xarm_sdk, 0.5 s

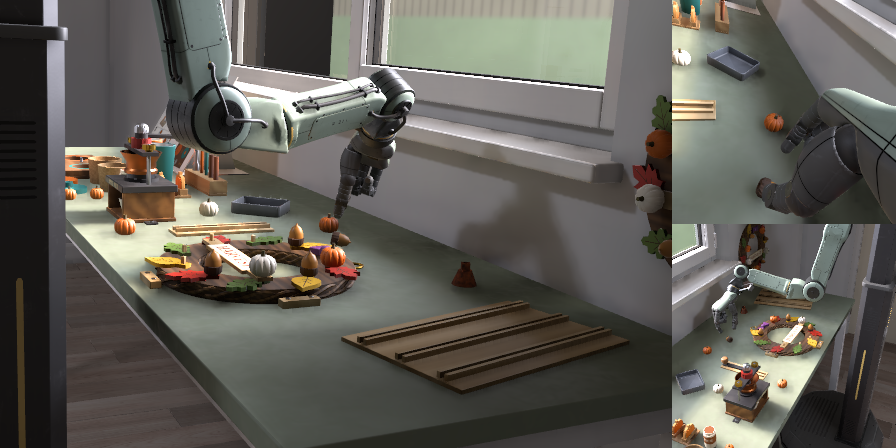R 498 232 78, -22 16 -96, 56 83 1, 28, tips 19 23 149, 19 89 150, 8 52 89, -13 48 79. Base. Camera -261 -1231 380, 45 87 -20, 89 -45 5
arm.set_servo_cartesian([498.1, 232.2, 77.9, 179.5, -15.9, 146.3])
arm.set_gripper_position(206)
arm.move_thumb(19.3, 23.4, 148.7)
arm.move_index(19.5, 89.0, 150.1)
arm.move_middle(7.8, 52.0, 88.9)
arm.move_ring(-12.9, 48.5, 79.5)
base.move(0.0, 0.0, 0.0)

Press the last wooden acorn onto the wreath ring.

arm.set_servo_cartesian([504.6, 199.2, 55.8, 179.8, -17.1, 150.9])
arm.set_gripper_position(184)
arm.move_thumb(19.4, 25.1, 148.7)
arm.move_index(19.5, 86.3, 150.1)
arm.move_middle(7.8, 52.0, 89.9)
arm.move_ring(-13.8, 48.5, 79.5)
base.move(0.2, 0.0, 0.0)
